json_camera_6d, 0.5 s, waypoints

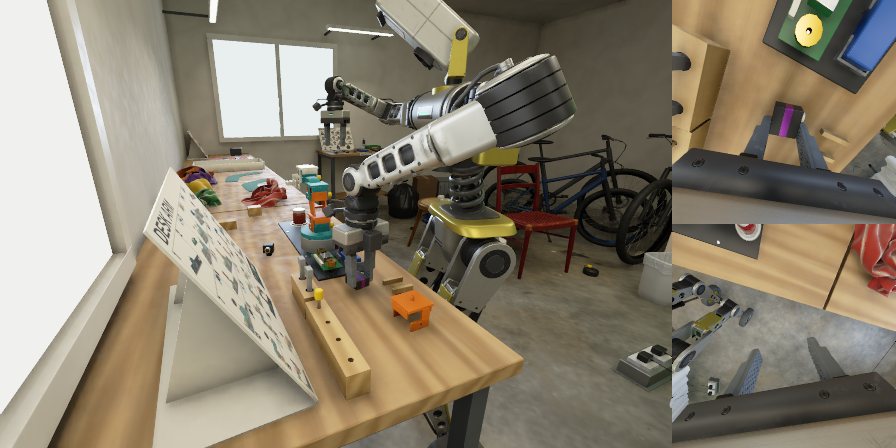R -4 -320 1218, 0 95 32, -78 -20 60, 64. L 51 114 653, 1 95 32, 82 -19 55, 35. Base. Camera 352, -1 -95 -32
{"right": {"position": [-0.004, -0.320, 1.218], "rotation": [-0.629, 0.249, -0.736, -0.777, -0.198, 0.597], "gripper": 0.064}, "left": {"position": [0.051, 0.114, 0.653], "rotation": [-0.579, -0.257, 0.774, 0.816, -0.190, 0.546], "gripper": 0.035}, "base": [0.000, 0.000, 0.000]}

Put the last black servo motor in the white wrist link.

{"right": {"position": [-0.003, -0.320, 1.218], "rotation": [-0.629, 0.249, -0.736, -0.777, -0.198, 0.597], "gripper": 0.064}, "left": {"position": [0.002, -0.043, 0.730], "rotation": [-0.518, -0.265, 0.813, 0.856, -0.168, 0.489], "gripper": 0.025}, "base": [0.000, 0.000, 0.000]}
